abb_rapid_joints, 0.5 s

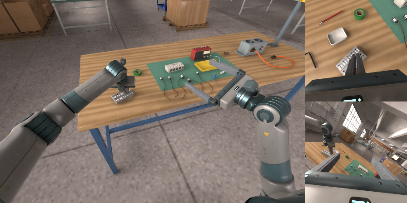R joints 2 28 24 143 -126 61 -25, 555 -325 273, 93 36 -7, 36 -85 39, 128. L joints 65 7 -66 73 39 -79 -136, 797 -30 40, 48 -11 -87, -23 -97 0, 5. Torso joints 696. Camera 134 -22 603, 68 -17 -71, -24 -97 0
T_ROB_R: MoveAbsJ [2.2,28.4,23.9,143.5,-126.0,61.4,-24.9], vmax, fine, tool0;
T_ROB_R: g_MoveTo 128.0;
T_ROB_L: MoveAbsJ [64.8,7.4,-65.6,72.8,38.7,-78.9,-135.9], vmax, fine, tool0;
T_ROB_L: g_MoveTo 4.6;
Set_torso [696.0];

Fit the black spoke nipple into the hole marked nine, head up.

T_ROB_R: MoveAbsJ [2.3,28.4,23.8,143.4,-126.0,61.4,-25.0], vmax, fine, tool0;
T_ROB_L: MoveAbsJ [64.5,7.3,-65.7,72.4,38.5,-78.5,-136.0], vmax, fine, tool0;
T_ROB_L: g_MoveTo 0.1;
